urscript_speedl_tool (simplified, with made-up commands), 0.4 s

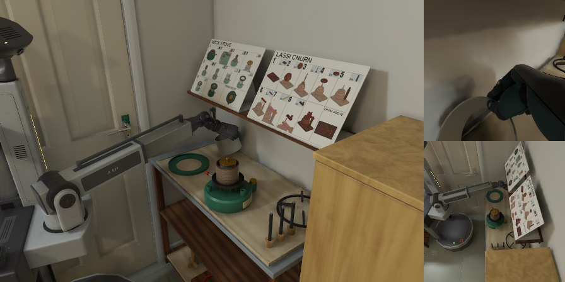R 108 709 1543, 33 74 58, 90 -8 -42, 0, tips 14 40 121, 22 52 120, 6 54 122, -8 28 64, -18 31 56. Base. Camera 845, -1 43 90, 100 3 0

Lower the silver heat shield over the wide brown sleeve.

speedl(in_tool([0.025, 0.004, -0.028, 0.00, 0.00, 0.00]), a=5)
rq_move(255)
set_thumb([0.004, 0.012, -0.007])
set_index([0.001, -0.006, 0.000])
set_middle([-0.002, -0.004, -0.002])
set_ring([0.000, 0.000, 0.000])
set_little([0.000, 0.000, 0.000])
set_base([0.000, 0.000, 0.000])
